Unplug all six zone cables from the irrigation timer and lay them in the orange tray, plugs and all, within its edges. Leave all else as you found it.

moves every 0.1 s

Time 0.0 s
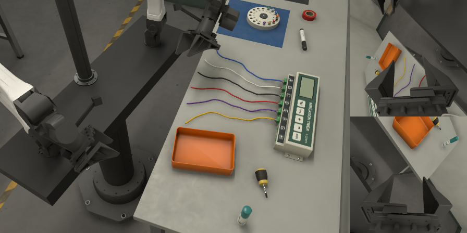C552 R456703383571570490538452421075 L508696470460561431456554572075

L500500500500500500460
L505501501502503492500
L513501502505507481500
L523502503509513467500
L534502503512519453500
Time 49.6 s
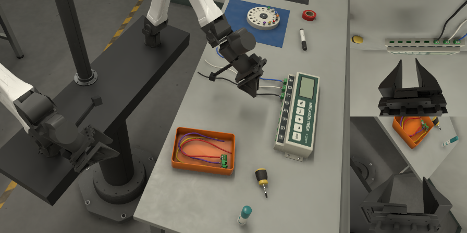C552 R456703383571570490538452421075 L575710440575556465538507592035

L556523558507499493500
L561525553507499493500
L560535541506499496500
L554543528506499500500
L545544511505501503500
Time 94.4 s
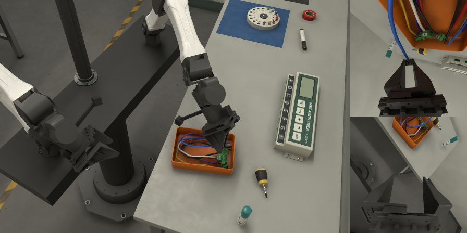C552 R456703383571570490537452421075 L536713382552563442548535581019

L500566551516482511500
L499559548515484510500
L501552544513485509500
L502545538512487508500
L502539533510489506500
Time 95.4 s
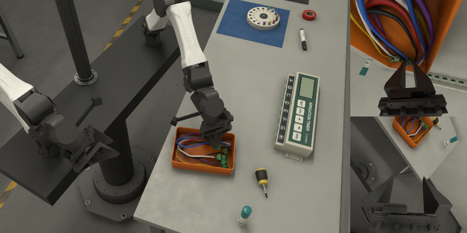C552 R456703383571570490538452421075 L536730396552576461529527592019

hold
hold
hold
L501517512505498501516
hold
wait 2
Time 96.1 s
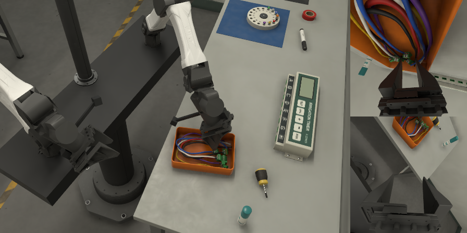C552 R456703383571570490537452421075 L536730397553576462528527592035

L501513511
L500494509503501496500
L498472508501505491500
L495448506499509485500
L493423504496514479540
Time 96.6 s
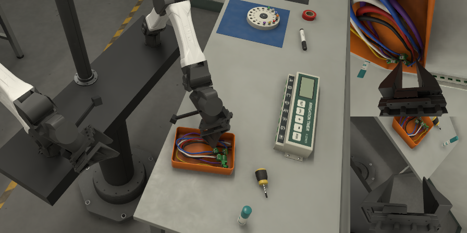C552 R456703383571570490538452421075 L535729400554576463532523592039

L492405499492518476500
L490403499491522475500
L487419504493525477500
L485440512498527480500
L486460520502527483500
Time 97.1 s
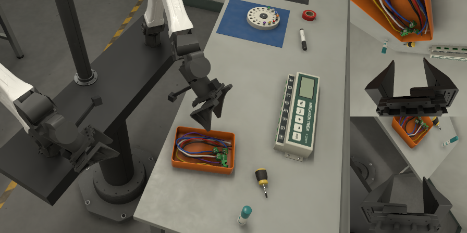C552 R456703383571570490537452421075 L531701401559558444555522581075

L486471523504529485500
L485475524505530486500
L484477525504530487500
L484478525504531487500
L485480526504530488500
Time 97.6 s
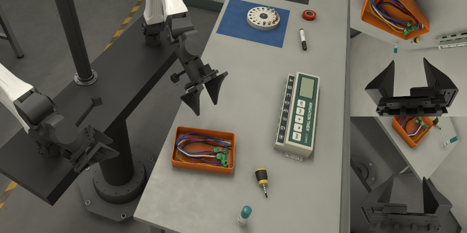C552 R456703383571570490538452421075 L526695410549555432578509563075

L485485528505529489500
L484490528507527491500
L485493526506523492500
L487495523506519494500
L490498520505514496500
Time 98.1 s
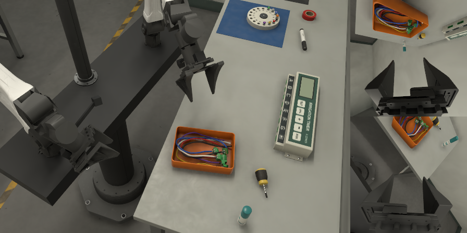C552 R456703383571570490537452421075 L523690417538553424590500544075

L493500516504510497500
hold
L496503510
hold
hold
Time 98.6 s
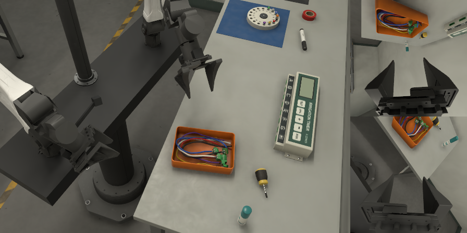C552 R456703383571570490538452421075 L522689419534553422593496537075

hold
hold
hold
hold
hold
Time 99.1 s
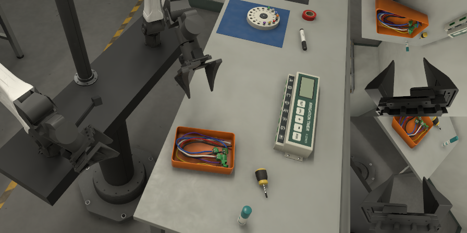C552 R456703383571570490538452421075 L522689419533553422593496537075

hold
hold
hold
hold
hold
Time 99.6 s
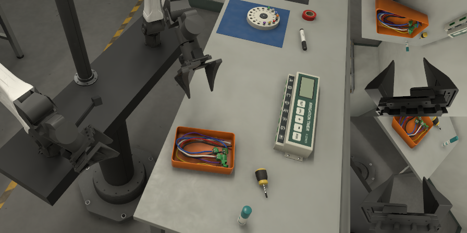C552 R456703383571570490538452421075 L522689419533553422593496537075

done
